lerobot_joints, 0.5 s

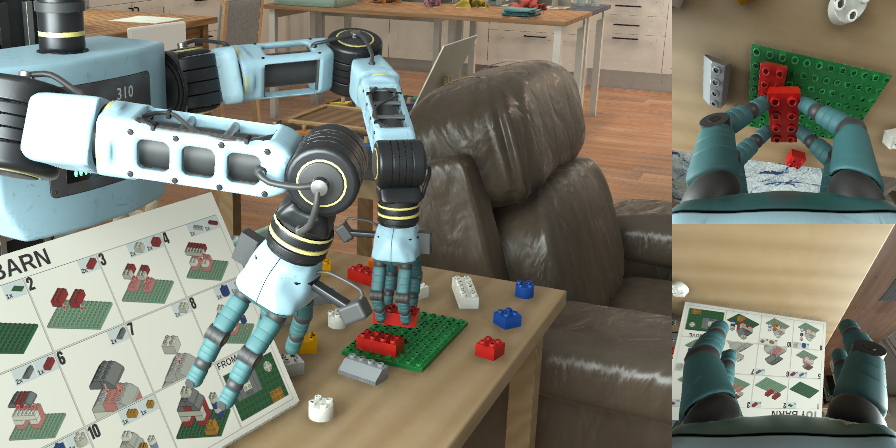R joints 106 24 -116 52 120 -106 108, 531 -235 201, -39 -4 -92, 10 -99 -1, 112, tips 19 -66 131, 19 66 131, -19 66 131, -19 -66 131. L joints 101 58 -117 111 88 -71 -23, 442 246 65, 1 0 -100, -27 96 0, 24, tips 19 20 130, 19 -21 130, -19 -20 130, -19 20 130. Torso joints 618. Base. Camera 1071 -958 626, -50 81 -30, 85 52 1
{"right_j1.pos": 105.6, "right_j2.pos": 23.9, "right_j3.pos": -115.8, "right_j4.pos": 51.6, "right_j5.pos": 120.4, "right_j6.pos": -106.1, "right_j7.pos": 107.9, "right_grip.pos": 100, "right_thumb_x.pos": 18.6, "right_thumb_y.pos": -65.9, "right_thumb_z.pos": 131.2, "right_index_x.pos": 18.6, "right_index_y.pos": 65.7, "right_index_z.pos": 131.2, "right_middle_x.pos": -18.6, "right_middle_y.pos": 65.8, "right_middle_z.pos": 131.2, "right_ring_x.pos": -18.6, "right_ring_y.pos": -65.7, "right_ring_z.pos": 131.2, "left_j1.pos": 100.9, "left_j2.pos": 58.0, "left_j3.pos": -117.1, "left_j4.pos": 111.0, "left_j5.pos": 88.3, "left_j6.pos": -70.7, "left_j7.pos": -22.5, "left_grip.pos": 22, "left_thumb_x.pos": 18.5, "left_thumb_y.pos": 20.1, "left_thumb_z.pos": 129.6, "left_index_x.pos": 18.6, "left_index_y.pos": -20.5, "left_index_z.pos": 130.3, "left_middle_x.pos": -18.6, "left_middle_y.pos": -20.2, "left_middle_z.pos": 130.4, "left_ring_x.pos": -18.6, "left_ring_y.pos": 20.5, "left_ring_z.pos": 130.3, "t1.pos": 617.9, "forward.pos": 0.0, "left.pos": 0.0, "turn_left.pos": 0.0}

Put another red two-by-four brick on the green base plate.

{"right_j1.pos": 105.7, "right_j2.pos": 23.8, "right_j3.pos": -115.8, "right_j4.pos": 51.5, "right_j5.pos": 120.4, "right_j6.pos": -106.2, "right_j7.pos": 107.9, "right_grip.pos": 100, "right_thumb_x.pos": 18.6, "right_thumb_y.pos": -65.8, "right_thumb_z.pos": 131.2, "right_index_x.pos": 18.6, "right_index_y.pos": 65.7, "right_index_z.pos": 131.2, "right_middle_x.pos": -18.6, "right_middle_y.pos": 65.7, "right_middle_z.pos": 131.2, "right_ring_x.pos": -18.6, "right_ring_y.pos": -65.7, "right_ring_z.pos": 131.2, "left_j1.pos": 99.5, "left_j2.pos": 65.5, "left_j3.pos": -119.9, "left_j4.pos": 112.4, "left_j5.pos": 85.3, "left_j6.pos": -68.8, "left_j7.pos": -38.1, "left_grip.pos": 9, "left_thumb_x.pos": 18.5, "left_thumb_y.pos": -9.4, "left_thumb_z.pos": 114.5, "left_index_x.pos": 18.6, "left_index_y.pos": 22.3, "left_index_z.pos": 102.3, "left_middle_x.pos": -18.6, "left_middle_y.pos": 22.5, "left_middle_z.pos": 102.4, "left_ring_x.pos": -18.6, "left_ring_y.pos": -22.1, "left_ring_z.pos": 102.7, "t1.pos": 617.1, "forward.pos": 0.1, "left.pos": 0.0, "turn_left.pos": 0.0}
